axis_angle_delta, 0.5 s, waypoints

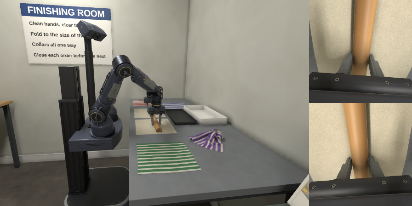R 416 -159 15, 1 0 -100, 100 1 1, 39. L 415 159 16, 0 0 -100, -100 0 0, 37. Base. Camera 246 -1209 401, 14 96 -22, 99 -14 1

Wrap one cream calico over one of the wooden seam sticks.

right position: 0.0 0.0 0.0; rotation: -0.21 0.98 -0.02 0.6; gripper: 5.2
left position: 0.0 0.0 -0.1; rotation: -0.07 0.75 -0.65 0.7; gripper: 5.2
base: 0.0 0.0 0.0
